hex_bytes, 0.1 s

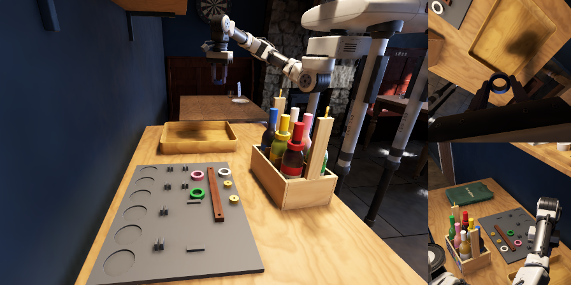R 24 132 1005, 0 100 1, -83 -1 56, 43. Base. Camera 427, 1 40 92, 100 -2 0

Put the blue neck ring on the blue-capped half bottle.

8B67087DC7F67FE765AE8800800800
